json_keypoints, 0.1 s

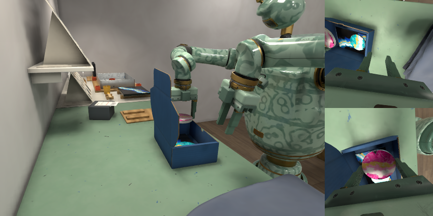R 493 -65 111, -1 0 -100, -100 2 1, 88. L 458 189 171, 14 -20 -97, 1 98 -20, 40. Base. Camera 783 661 391, -26 -92 -30, -96 27 2
{"right": {"points": [493.7, -64.3, 231.3, 546.8, -65.5, 110.8, 438.4, -63.8, 111.9]}, "left": {"points": [441.0, 213.5, 287.3, 458.6, 218.4, 165.0, 457.8, 160.1, 177.1]}, "base": [0.0, 0.0, 0.000]}

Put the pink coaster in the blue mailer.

{"right": {"points": [494.6, -54.5, 231.4, 546.1, -54.6, 111.2, 442.1, -54.0, 111.6]}, "left": {"points": [440.8, 213.2, 287.5, 458.4, 218.0, 165.2, 457.5, 159.7, 177.3]}, "base": [-0.1, 0.1, 0.000]}
